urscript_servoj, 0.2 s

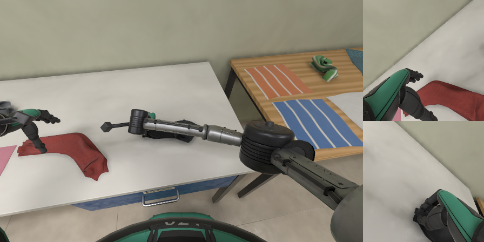R joints 58 -2 -86 73 19 -71 73, 468 159 817, 0 0 -100, 98 18 0, 4, tips 15 35 125, 22 54 126, 3 54 125, -13 48 122, -28 87 110. L joints -29 48 35 126 47 -69 18, 375 438 938, 0 -1 -100, -98 -18 0, 96, tips 15 12 123, 21 -106 124, 4 -106 125, -12 -107 122, -28 -105 102. Torso joints 311. Base. Head 0 49. Camera 103 0 1359, 61 0 -79, 0 -100 0
servoj([1.0061, -0.0304, -1.5051, 1.2761, 0.3329, -1.2332, 1.2783]) # right
rq_move(245) # right
set_thumb([0.015, 0.035, 0.125]) # right
set_index([0.022, 0.054, 0.126]) # right
set_middle([0.003, 0.054, 0.125]) # right
set_ring([-0.013, 0.048, 0.122]) # right
set_little([-0.028, 0.087, 0.110]) # right
servoj([-0.5146, 0.8292, 0.6116, 2.1907, 0.8249, -1.2076, 0.3148]) # left
rq_move(0) # left
set_thumb([0.015, 0.012, 0.123]) # left
set_index([0.021, -0.106, 0.124]) # left
set_middle([0.004, -0.106, 0.125]) # left
set_ring([-0.012, -0.107, 0.122]) # left
set_little([-0.028, -0.105, 0.102]) # left
set_torso([0.311])
set_base([0.000, 0.000, 0.0000])
set_head([0.0010, 0.8500])

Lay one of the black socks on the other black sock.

servoj([1.0052, 0.0013, -1.4855, 1.3208, 0.3427, -1.2366, 1.2843]) # right
rq_move(255) # right
set_thumb([0.021, 0.077, 0.103]) # right
set_index([0.019, 0.031, 0.115]) # right
set_middle([0.005, 0.042, 0.119]) # right
set_ring([-0.012, 0.047, 0.122]) # right
set_little([-0.027, 0.086, 0.110]) # right
servoj([-0.5142, 0.8297, 0.6115, 2.1916, 0.8244, -1.2085, 0.3160]) # left
set_thumb([0.015, 0.012, 0.124]) # left
set_middle([0.004, -0.106, 0.126]) # left
set_ring([-0.012, -0.107, 0.121]) # left
